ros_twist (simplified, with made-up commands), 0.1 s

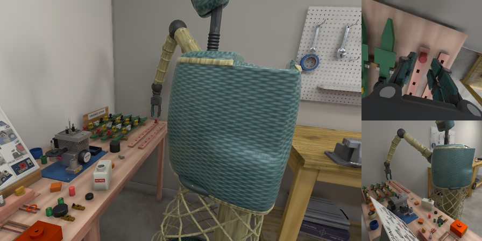R 634 -604 87, 0 0 -100, -98 -21 0, 40. Base. Camera -151 749 529, 36 -88 -29, -91 -40 7

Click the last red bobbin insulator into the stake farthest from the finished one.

twist: {linear: {x: -0.003, y: -0.010, z: -0.130}, angular: {x: 0.00, y: 0.00, z: 0.00}}
gripper: {position: 0.040}
cmd_vel: {linear: {x: 0.000, y: 0.000}, angular: {z: 0.00}}
